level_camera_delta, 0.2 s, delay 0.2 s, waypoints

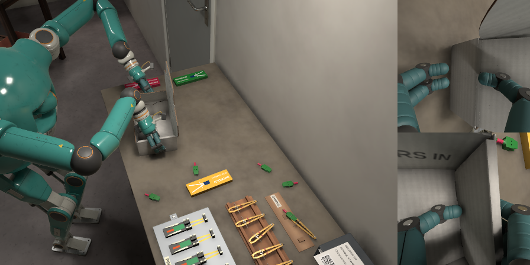R -149 976 844, 43 84 -33, 13 -42 -90, 7, tips 0 -11 127, 12 14 132, -12 12 132. L -197 919 1077, 54 68 -49, 15 -65 -74, 39, tips 0 29 129, 12 -28 131, -12 -28 131. Base. Camera 986, -1 72 69, 100 1 0

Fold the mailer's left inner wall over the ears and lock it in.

R500502501498499500493t500513495i500479485m500482487 L511493470520497500501t500501500i500501500m500500500 B500500500
